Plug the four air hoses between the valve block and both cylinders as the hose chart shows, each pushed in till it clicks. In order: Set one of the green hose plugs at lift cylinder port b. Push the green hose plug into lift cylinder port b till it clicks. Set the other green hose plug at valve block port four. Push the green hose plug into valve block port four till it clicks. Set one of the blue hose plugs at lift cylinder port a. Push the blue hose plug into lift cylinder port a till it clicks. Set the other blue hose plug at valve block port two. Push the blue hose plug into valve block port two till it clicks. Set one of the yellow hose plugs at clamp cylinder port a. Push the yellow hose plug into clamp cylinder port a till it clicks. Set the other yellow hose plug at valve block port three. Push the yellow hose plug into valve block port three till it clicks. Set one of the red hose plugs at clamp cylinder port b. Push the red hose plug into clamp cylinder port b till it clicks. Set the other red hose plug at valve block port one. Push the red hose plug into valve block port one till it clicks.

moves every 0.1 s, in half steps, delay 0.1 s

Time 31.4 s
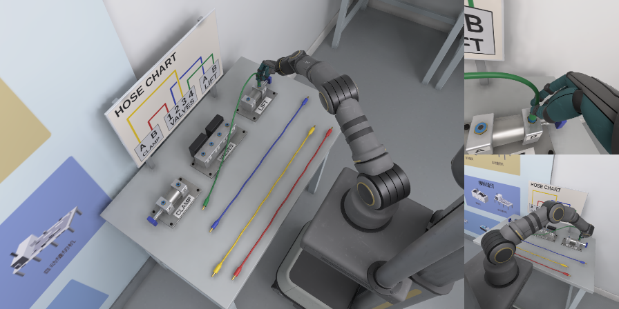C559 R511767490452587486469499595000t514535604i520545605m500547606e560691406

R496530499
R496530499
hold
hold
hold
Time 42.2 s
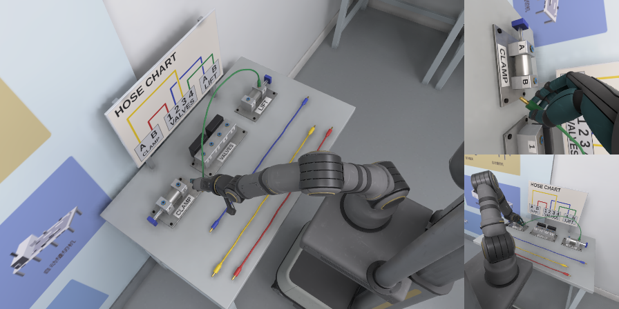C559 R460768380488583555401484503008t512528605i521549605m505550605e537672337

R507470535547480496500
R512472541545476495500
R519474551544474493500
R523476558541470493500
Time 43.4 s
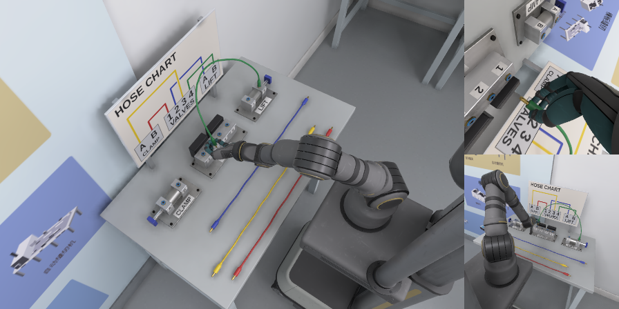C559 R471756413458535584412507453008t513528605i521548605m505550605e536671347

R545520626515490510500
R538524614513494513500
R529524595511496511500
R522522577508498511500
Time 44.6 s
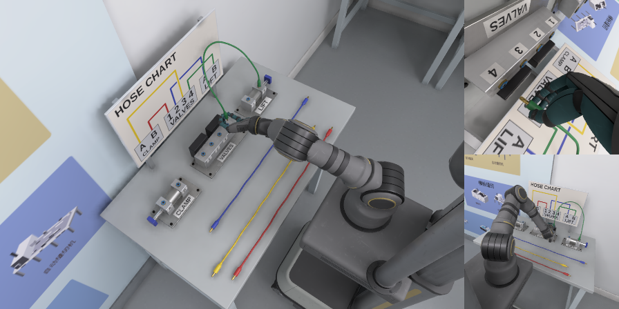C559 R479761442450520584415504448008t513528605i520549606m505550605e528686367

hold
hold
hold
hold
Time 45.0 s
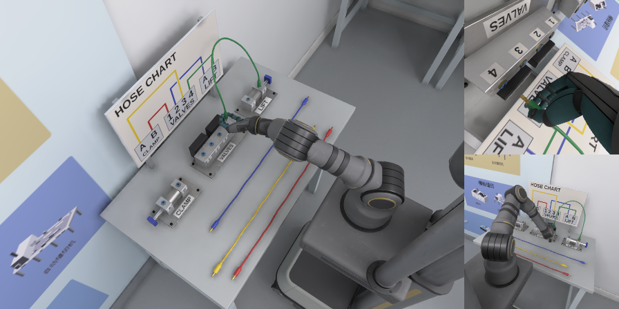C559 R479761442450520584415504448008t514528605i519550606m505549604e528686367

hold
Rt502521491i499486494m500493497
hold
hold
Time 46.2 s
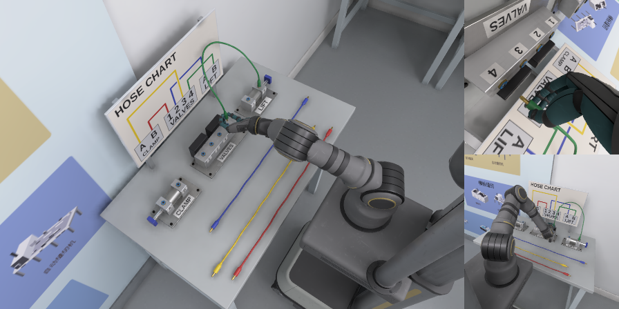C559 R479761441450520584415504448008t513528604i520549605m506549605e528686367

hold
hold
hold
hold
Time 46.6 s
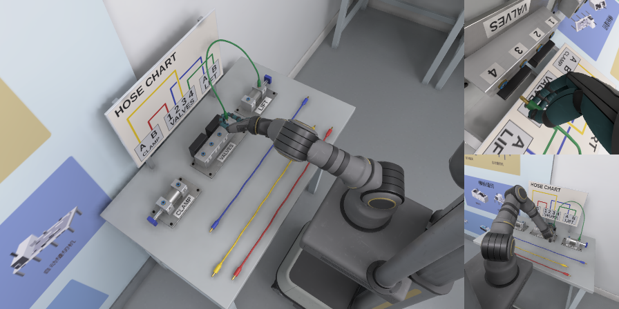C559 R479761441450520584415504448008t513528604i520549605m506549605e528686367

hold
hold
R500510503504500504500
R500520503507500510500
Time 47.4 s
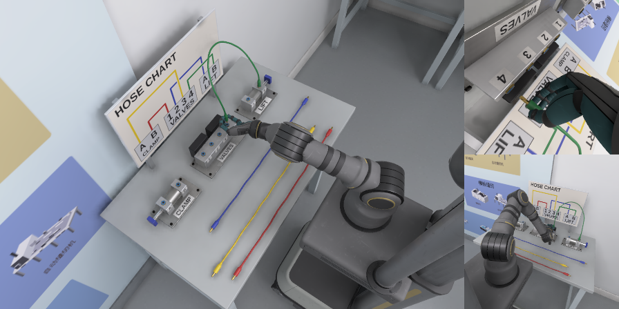C559 R479765442449513585414500448008t513528604i520549605m506549605e526691369

R501516501
hold
hold
Rt502521492
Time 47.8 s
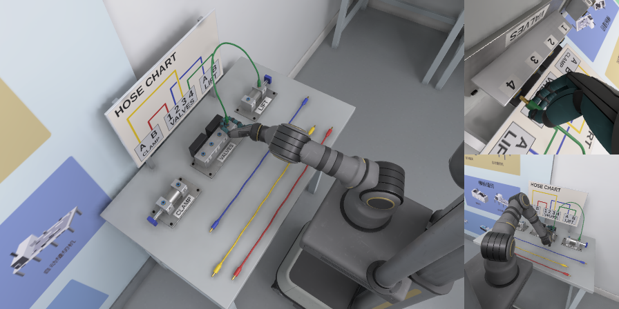C559 R479767442448510585414499448008t513528604i520549605m506549605e526696371

hold
hold
hold
hold
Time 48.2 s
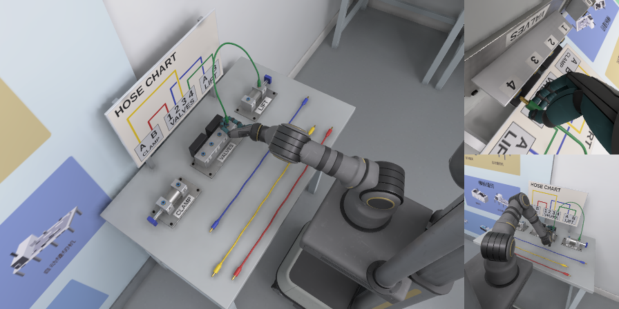C559 R479767442448510585414499448008t513528605i520548605m506549605e526696371

hold
R500500500
R500504500
R499506499
R500508500
R500506500
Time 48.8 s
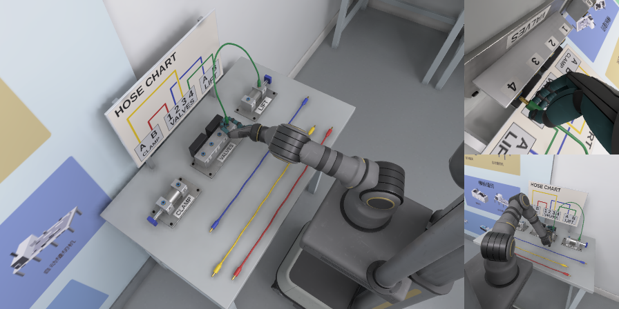C559 R479768442448510585414499448008t513528605i520548605m506549605e525696371

R501506501
R501506501499500501500
R501506501497500503500
R501508501
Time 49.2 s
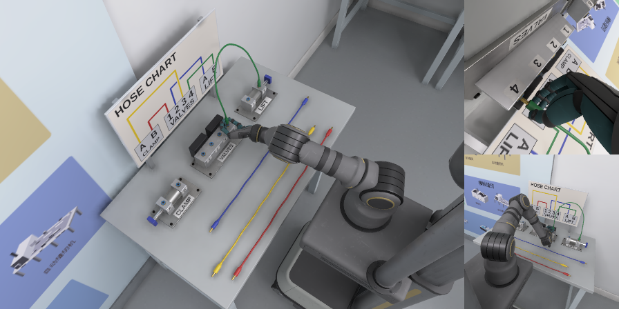C559 R479769442448510585414498448008t513528605i520548605m506549605e525697372

R501508501496500501500
R501510501496500501500
R501510501
R501510501
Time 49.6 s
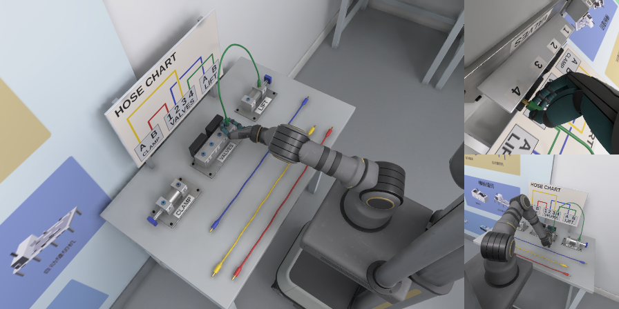C559 R479770442448511585415496448008t512528604i520548605m506549605e525698372

hold
R501500501
hold
hold
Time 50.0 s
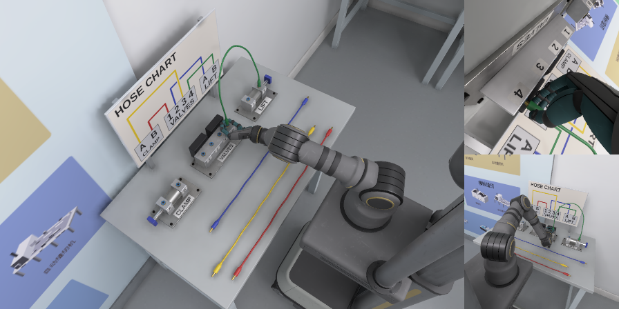C559 R479771442448512585414496448008t512528604i520548605m506550605e525698373

hold
hold
hold
R501496501t502516495i498491497m499494498
Rt501505499i499497499m500498499
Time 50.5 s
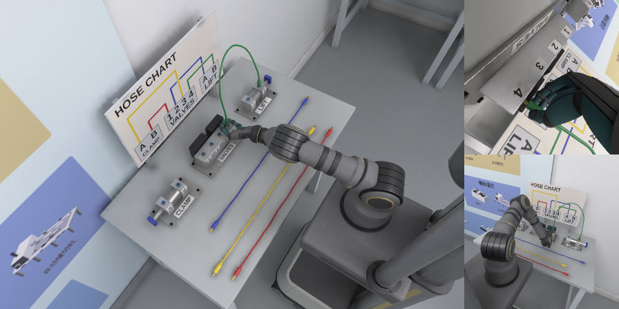C559 R479770442448512585414496448008t513528605i520548605m506549605e525698373

Rt500499500i500501500m500501500
Rt500499500i500501500m500502500
Rt499498500i500502500m500502500
Rt499498500i500502500m500502500
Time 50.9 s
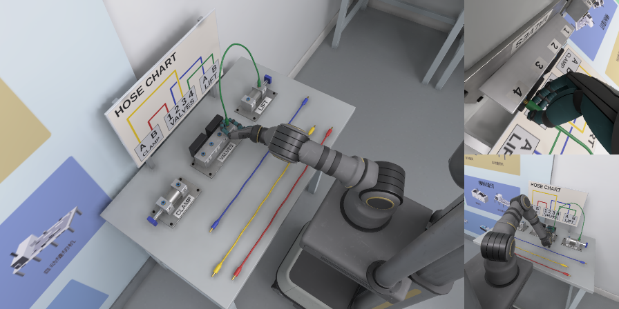C559 R479770442448512585414496448012t514526605i521550606m506551605e525698373

Rt499494500i500507500m500506500
hold
Rt500497499
hold
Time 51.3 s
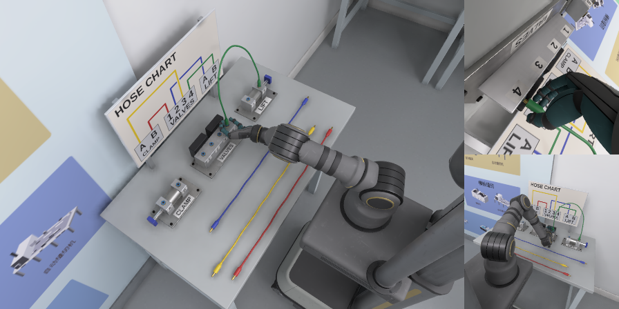C559 R479770442448512585414496448023t512521605i521557606m506557605e525698373

hold
R501500501
R501500501496500499500
R501496501486500491500
R500490503475500483500
R500486503465498478500
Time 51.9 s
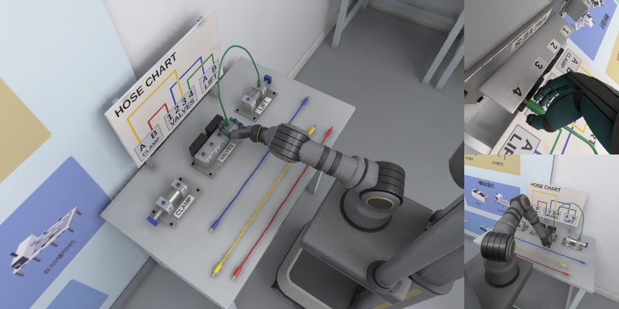C559 R479770442448514584414496448024t513521604i521558606m506558605e526697373

R500484503461498474500
R501484504458498474500
R501484504459500473500
R500484506459500473500
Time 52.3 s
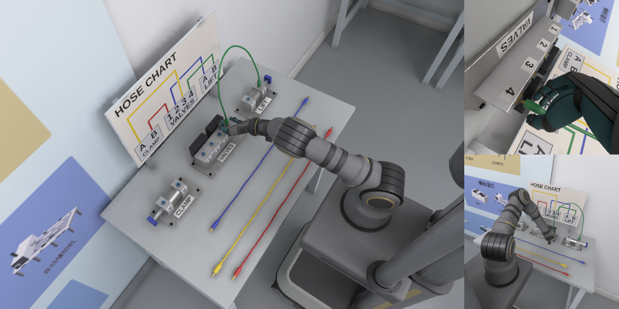C559 R479769442451538579415497448024t513521604i521558606m506558605e529688371

R500484506459500473500
R499484507458500474500
R500484508458500474500
R499486507459498473500
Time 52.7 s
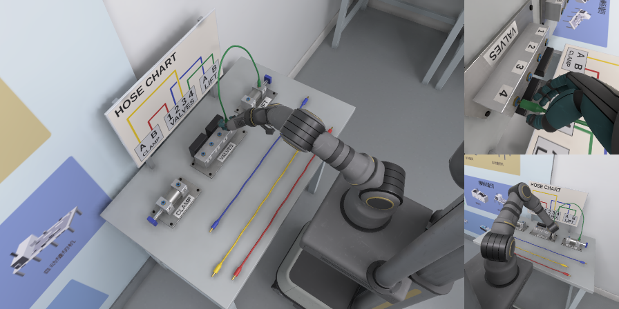C559 R479767442460564565414498449024t513521604i521558606m506558605e534681373

R499486507459498473500
R500488506462500476500
R501490504468500478500
R501494504478500486500
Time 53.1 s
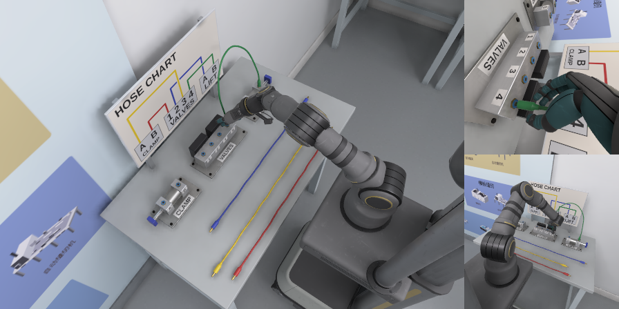C559 R479766443468580551414499448024t513521604i521558606m506558605e535680375

hold
hold
R501500501499500499500
hold
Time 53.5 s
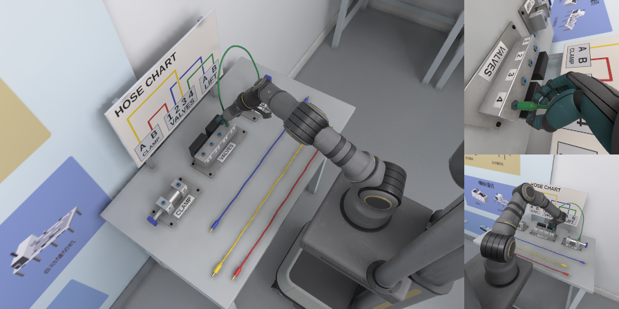C559 R479765443474586543414500448024t513521604i521558606m506558605e535682376

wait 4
R500500497
hold
hold
R500498500
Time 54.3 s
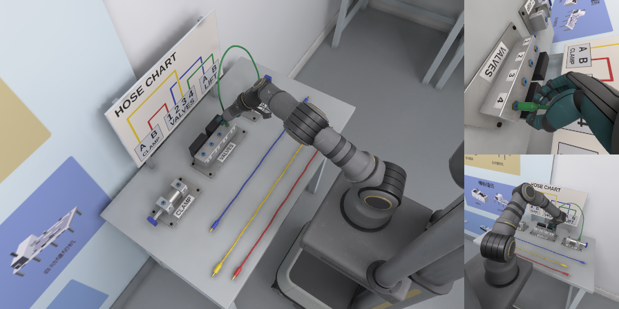C559 R480765442474587543414500448024t513521604i521558606m506558605e535682376

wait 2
R499500501t500502500i499497499m500497500
R497500500t500503500i499496499m500498500
R497500500t501511497i499493498m500495498
Rt500503500i500496500m500496500
Rt500502501i500497501m500496501
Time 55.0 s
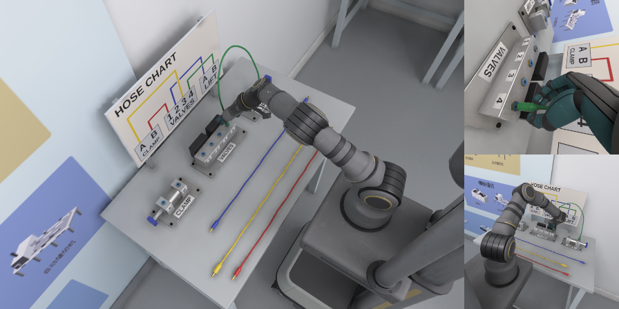C559 R479765442474587543414500448014t513527603i520552604m506554604e535682376

Ri500498501m500497501
Rt500501501i500496500m500495500
Rt500504500i500495500m500494500
Rt500505500i500495500m500495500
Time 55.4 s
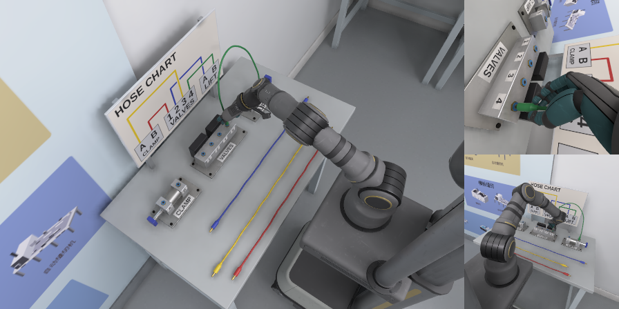C559 R479765442474587543414500448010t513527605i520550605m506549605e535682376

Rt500505500i501500500m500495500
Rt500505499i500497499m500498499
Rt500506497i499495498m500498498
R501504501t500509497i498492498m499496498
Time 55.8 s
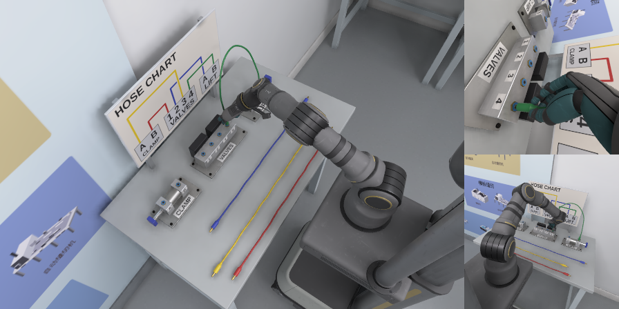C559 R479765442474587543414500448004t513530605i521548606m506545605e535682376

R503508503t501510497m499495498
R501514504t501511497i499492498
R503518506t501512496i499492497m500495498
R501522504t502513496
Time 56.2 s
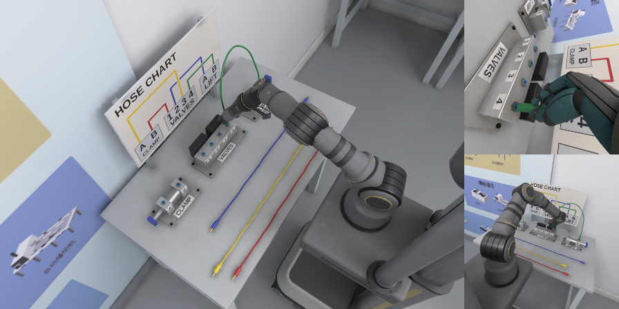C559 R479766442474587543414500448002t512530604i520547606m505543605e535682376

R501524504t502514495i498492497m500495497
R501526504t503515495i497491497m500495497
R501528504t503516494m499494497
R501528504t504517493i497490496
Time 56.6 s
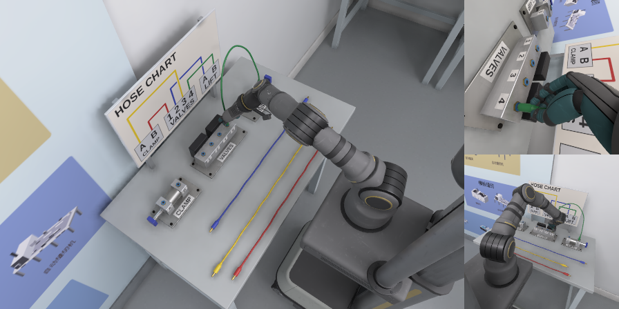C559 R479767442473586543414499448001t510531604i521546606m505543604e534683377

R501528504
R503522503t505519493i497489496m500493497
hold
Rt506520492i497488495m500492496
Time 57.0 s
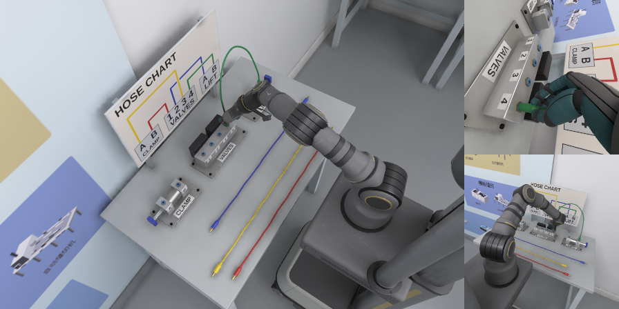C559 R479768442473586543414499448001t509531604i520547606m504542604e534683377

Rt506521491
hold
Rt506523490i497486494m500491495
R501516504t506524489m500490494
R501510504t506523490
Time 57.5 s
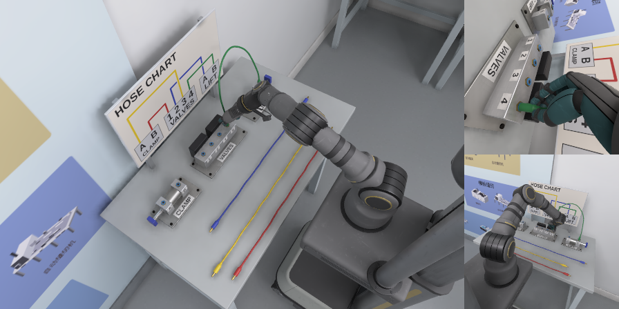C559 R479768443473586543414499448000t509532604i522546605m505542604e534683377

R503504503t506522490i495487495m499491495
R500496503t506521491i494488495
R500494503t506517493i495490496m501493496
Rt505505498i498497498m502502499
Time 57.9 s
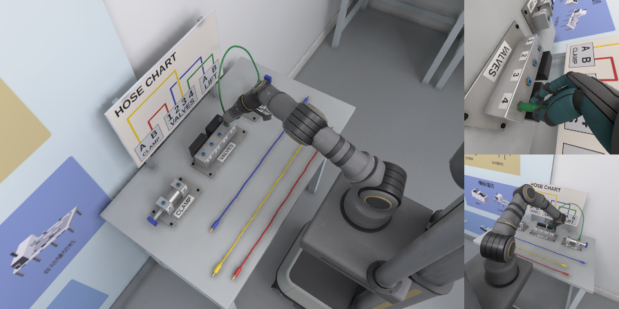C559 R480768443474587542414500448000t509533603i521548606m503542604e534683377

Rt504492501i500508500m502512501
Rt503487501i499511500m502515501
Rt502485501i498510499m501516501
Rt500491501i499506499m501509501
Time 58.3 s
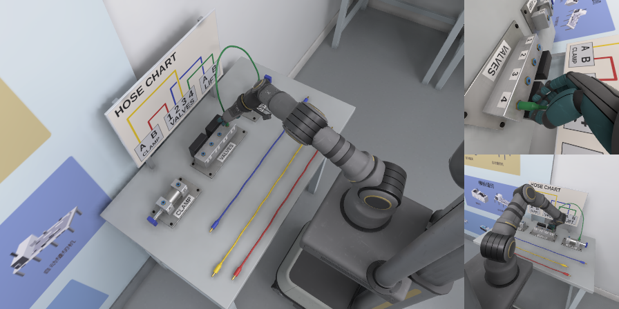C559 R480767443474587543414500448017t513525604i521556606m505554605e534683377

Rt500497500i499501499m500503500
hold
Ri500499500m500499500
hold
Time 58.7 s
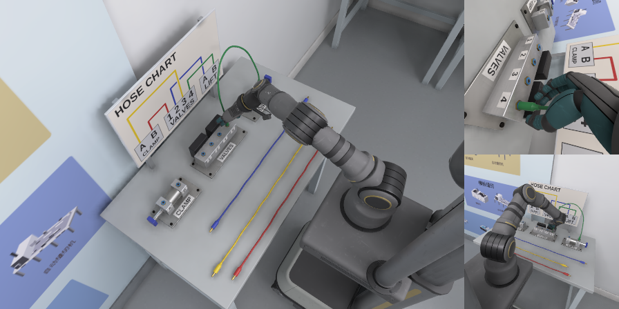C559 R479767443474587543414500448027t513520604i520559605m505559605e534683377

hold
hold
hold
R519492485499504501500
R540484469497508500500e510462470
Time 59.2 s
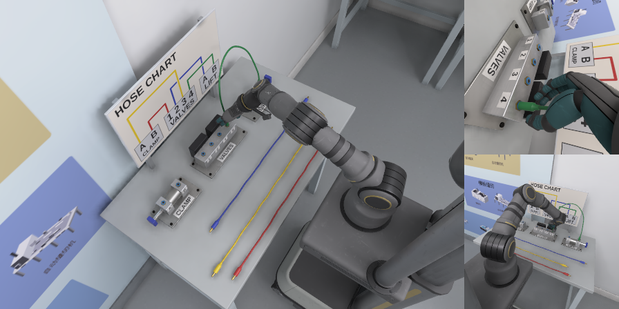C559 R480767443474587543414500448026t513520604i520559605m505559605e534683377

R568476461494516500500
R589472466492524500500
R605474487486532500500
R612476505483538500500
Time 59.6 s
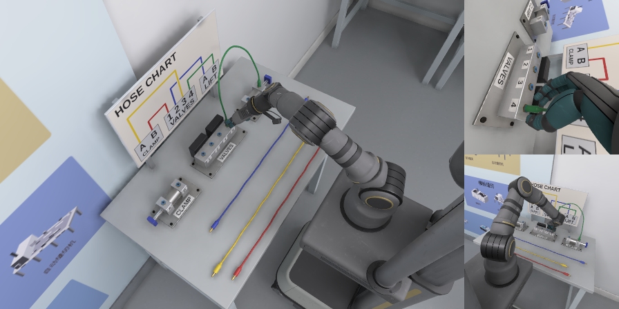C559 R490764437478588543410498457026t513520604i520559605m505559605e537675372

R613482524482542501500
R609486536482544501500
R600492548483544500500
R590496557482544498500
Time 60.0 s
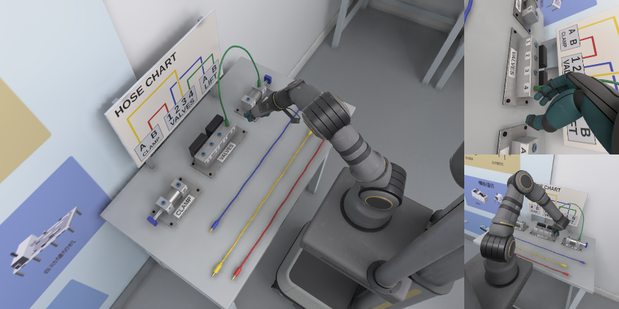C559 R510761442488592537402494482026t513520604i520559605m505559605e545668373

R581500566482546498500e504514530
R577504573482546501500
R574508579483546500500
R574512581483544500500
